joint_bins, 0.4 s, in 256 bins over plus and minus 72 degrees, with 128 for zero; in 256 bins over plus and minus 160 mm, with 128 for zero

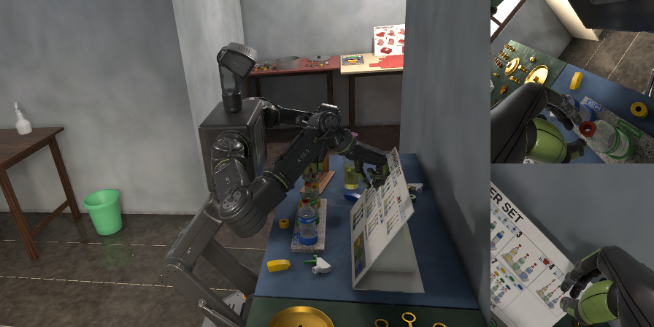R joints 83 73 -53 121 79 -81 34, 449 -290 1112, 10 3 -99, 97 21 11, 4, tips 15 37 125, 24 56 125, 6 56 125, -10 40 66, -21 40 60. L joints 70 23 -62 122 98 -81 -22, 272 -26 999, -1 0 -100, 45 90 0, 18, tips 15 -30 124, 23 -63 125, 6 -63 125, -10 -40 66, -21 -39 59. Torso joints 407. Base. Camera 358 -1289 1642, -22 89 -41, 98 19 -11

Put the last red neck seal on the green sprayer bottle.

128 128 128 128 128 128 128 10 128 128 128 128 128 128 128 128 128 128 128 128 128 128 128 128 129 129 123 129 127 123 15 128 125 128 128 132 128 128 132 128 128 128 128 128 128 128 128 128 128 128
